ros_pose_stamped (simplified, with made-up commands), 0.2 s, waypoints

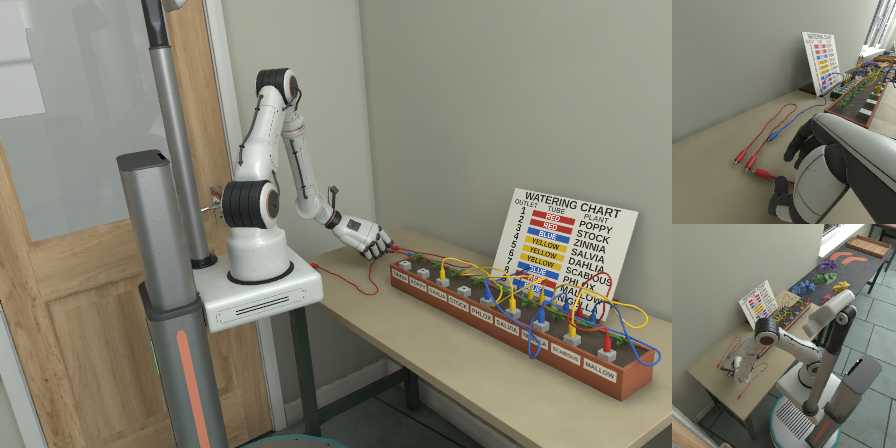R 535 290 834, 45 30 -84, 57 -82 1, 15, tips 24 41 155, 24 93 156, 9 62 106, -14 57 94, -30 56 85. Base. Camera -261 -1296 1558, 36 87 -33, 90 -41 -10
pose: {position: {x: 0.5348, y: 0.2899, z: 0.8340}, orientation: {x: -0.916, y: -0.287, z: -0.269, w: 0.081}}
gripper: {position: 0.0152}
thumb: {thumb_x: 0.0240, thumb_y: 0.0405, thumb_z: 0.1546}
index: {index_x: 0.0243, index_y: 0.0925, index_z: 0.1562}
middle: {middle_x: 0.0087, middle_y: 0.0615, middle_z: 0.1055}
ring: {ring_x: -0.0139, ring_y: 0.0573, ring_z: 0.0936}
little: {little_x: -0.0299, little_y: 0.0557, little_z: 0.0849}
base: {forward: 0.0000, left: 0.0000, turn_left: 0.000}

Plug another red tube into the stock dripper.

pose: {position: {x: 0.5522, y: 0.3039, z: 0.8240}, orientation: {x: -0.915, y: -0.290, z: -0.269, w: 0.080}}
gripper: {position: 0.0151}
thumb: {thumb_x: 0.0241, thumb_y: 0.0402, thumb_z: 0.1546}
index: {index_x: 0.0240, index_y: 0.0925, index_z: 0.1561}
middle: {middle_x: 0.0083, middle_y: 0.0617, middle_z: 0.1051}
ring: {ring_x: -0.0140, ring_y: 0.0573, ring_z: 0.0938}
little: {little_x: -0.0296, little_y: 0.0558, little_z: 0.0850}
base: {forward: 0.0001, left: -0.0001, turn_left: 0.000}
